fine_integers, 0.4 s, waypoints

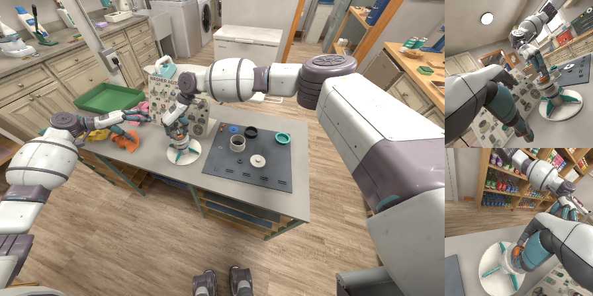R 666 148 166, 0 -3 -100, -31 95 -3, 17, tips 21 32 153, 23 84 155, 9 54 88. L 717 345 175, 22 -55 -80, -31 74 -60, 119, tips 21 14 152, 30 -130 154, 6 -130 154. Base. Head -6 52. Camera 149 -8 701, 61 -7 -79, -11 -99 0
66571,14822,16636,4991,-30972,431,1678,2119,3200,15330,2260,8400,15487,893,5436,8787,71694,34503,17468,-5662,28199,-9334,11900,2138,1362,15190,2991,-12967,15357,580,-13019,15447,0,0,0,-1095,9133

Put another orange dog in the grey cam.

66649,14716,18014,4990,-30973,431,1699,2113,3179,15332,2224,8386,15478,893,5437,9013,71694,34504,17467,-5661,28200,-9334,11900,2137,1350,15194,2994,-12958,15361,581,-13009,15448,19,9,1,-1088,9125
